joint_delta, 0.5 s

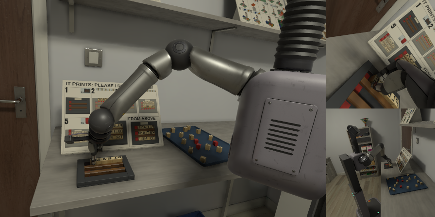R joints 114 -8 33 83 89 57 -53, 557 8 31, 3 -2 -100, 79 -61 4, 8, tips 13 24 104, 13 52 106, 6 38 52, -8 36 47. Torso joints 821. Base. Camera 74 439 379, 46 -86 -23, -86 -49 10

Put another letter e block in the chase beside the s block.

R500500500500500500499507t500494500i500506500m500500500r500500500 B500500500
